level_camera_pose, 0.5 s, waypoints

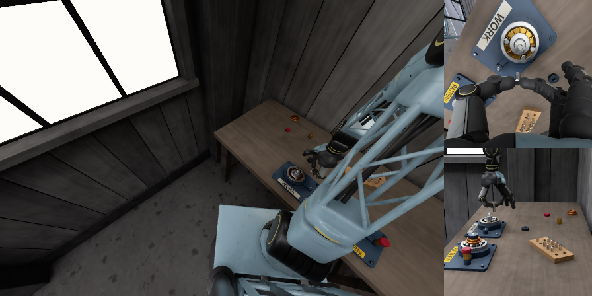R 483 699 367, 1 100 0, 19 0 98, 7, tips 0 -17 157, 30 94 176, 0 13 159, -30 94 176. Base. Camera 1689, 0 81 58, 100 0 0
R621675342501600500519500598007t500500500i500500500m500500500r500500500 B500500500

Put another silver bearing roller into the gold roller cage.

R599683344500600500518500598000t500506497m500490495
